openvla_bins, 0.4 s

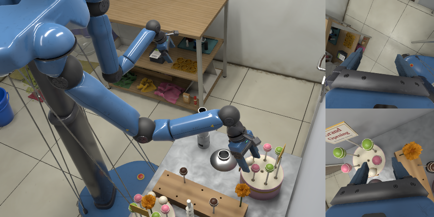R 332 202 1259, 45 79 42, -64 61 -47, 66. L 46 -307 1858, 42 47 78, -14 88 -45, 94. Base. Camera 1290, -11 -69 -72

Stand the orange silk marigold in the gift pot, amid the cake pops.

82 145 92 112 138 105 180 128 128 128 128 128 128 255 128 128 128
